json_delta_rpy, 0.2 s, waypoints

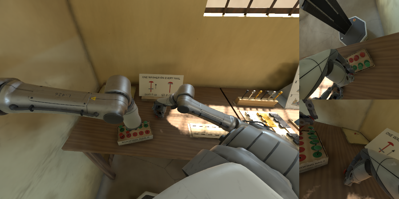R 456 -341 842, -6 22 -97, 97 25 0, 0, tips 18 43 122, 20 58 123, 7 49 69, -11 46 62. L 446 -162 947, 60 -29 -75, 77 -5 64, 3, tips 16 -37 134, 26 -55 135, 7 -58 135, -11 -46 61. Base. Head -34 43. Camera 122 -50 1389, 60 -41 -68, -57 -82 0

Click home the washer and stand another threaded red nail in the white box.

{"right": {"position": {"x": 11.3, "y": 3.8, "z": 15.0}, "rotation": {"roll": -0.2, "pitch": -0.4, "yaw": 1.0}, "grip": 0.02, "thumb": {"thumb_x": -1.0, "thumb_y": -7.0, "thumb_z": 0.0}, "index": {"index_x": -1.0, "index_y": 7.0, "index_z": 0.0}, "middle": {"middle_x": 0.0, "middle_y": -1.0, "middle_z": 3.0}, "ring": {"ring_x": 0.0, "ring_y": -1.0, "ring_z": 3.0}}, "left": {"position": {"x": -11.6, "y": 0.0, "z": 2.7}, "rotation": {"roll": -0.5, "pitch": -11.6, "yaw": -1.5}, "grip": 0.00, "thumb": {"thumb_x": -3.0, "thumb_y": -13.0, "thumb_z": -4.0}, "index": {"index_x": -3.0, "index_y": 8.0, "index_z": -3.8}, "middle": {"middle_x": -0.4, "middle_y": 4.3, "middle_z": -2.1}, "ring": {"ring_x": 0.0, "ring_y": 0.8, "ring_z": 0.4}}}
